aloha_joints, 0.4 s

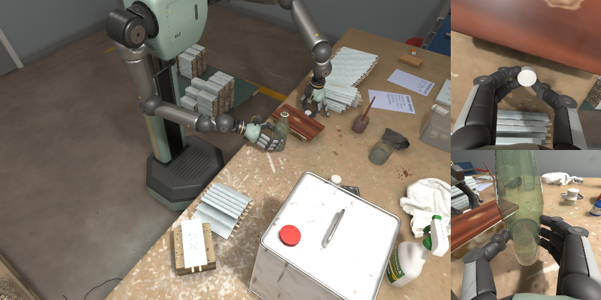R joints -3 -2 -7 102 -24 -25 91, 621 -28 68, 83 49 -27, 52 -86 0, 47, tips 0 -35 144, 23 30 147, 0 30 146, -23 30 146. L joints 94 23 -124 63 -61 17 135, 648 248 32, 0 1 -100, -100 -3 0, 14, tips 0 17 144, 23 -16 146, 0 -14 146, -23 -84 143. Torso joints 760. Camera 910 -822 938, -37 53 -76, 81 58 1
[1.640, 0.402, -2.173, 1.103, -1.071, 0.296, 2.362, 0.11, 0.000, 0.017, 0.144, 0.023, -0.016, 0.146, 0.000, -0.014, 0.146, -0.023, -0.084, 0.143, -0.061, -0.033, -0.131, 1.785, -0.424, -0.433, 1.594, 0.37, 0.000, -0.035, 0.144, 0.023, 0.030, 0.147, 0.000, 0.030, 0.146, -0.023, 0.030, 0.146, 0.760]

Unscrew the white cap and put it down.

[1.620, 0.391, -2.173, 1.085, -1.064, 0.292, 2.362, 0.00, 0.000, -0.011, 0.130, 0.023, 0.012, 0.131, 0.000, 0.008, 0.136, -0.023, -0.089, 0.140, -0.061, -0.033, -0.131, 1.786, -0.424, -0.433, 1.594, 0.25, 0.000, -0.007, 0.136, 0.023, 0.013, 0.142, 0.000, 0.013, 0.141, -0.023, 0.013, 0.142, 0.760]
